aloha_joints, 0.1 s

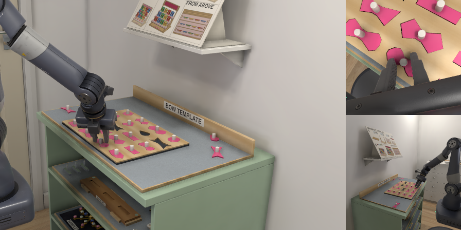R joints 26 12 117 39 50 -99, 395 -45 38, 34 37 -86, 74 -67 0, 26. Torso joints 346. Base. Camera -185 -1150 568, 58 74 -34, 80 -60 5
[0.456, 0.203, 2.038, 0.685, 0.864, -1.736, 0.23, 0.346, 0.000, 0.000, 0.000]

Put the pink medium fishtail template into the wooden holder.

[0.436, 0.175, 2.011, 0.635, 0.905, -1.674, 0.25, 0.346, 0.000, 0.000, 0.000]
